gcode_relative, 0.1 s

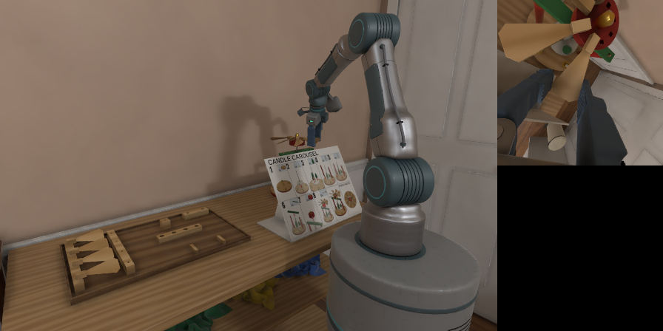R 588 -253 288, 28 -31 -91, 33 -86 40, 45. Base. Camera -388 686 507, 83 -49 -25, -51 -86 0

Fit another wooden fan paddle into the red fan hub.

G91 G1 X0.0 Y0.0 Z0.0 A0.0 B0.0 C0.0 S59.5
